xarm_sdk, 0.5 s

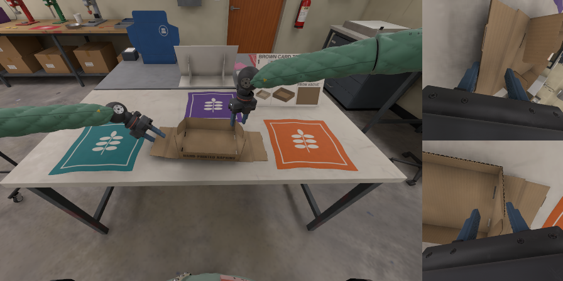R 739 -125 105, -1 8 -100, 36 -93 -8, 50. L 699 247 38, -1 -71 -71, -1 -71 71, 49. Base. Head 0 45. Camera 145 2 587, 70 0 -71, 0 -100 0
right.set_servo_cartesian([739.1, -124.8, 104.6, -175.4, -1.3, 21.2])
right.set_gripper_position(387)
left.set_servo_cartesian([698.9, 247.3, 38.4, 135.0, 0.0, -0.9])
left.set_gripper_position(378)
base.move(0.0, 0.0, 0.0)
head.move(-0.1, 44.9)

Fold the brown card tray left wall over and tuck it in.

right.set_servo_cartesian([725.7, -101.7, 101.1, -174.9, -5.8, 40.3])
right.set_gripper_position(470)
left.set_servo_cartesian([698.6, 247.4, 38.6, 135.0, 0.0, -0.9])
head.move(-0.1, 44.8)
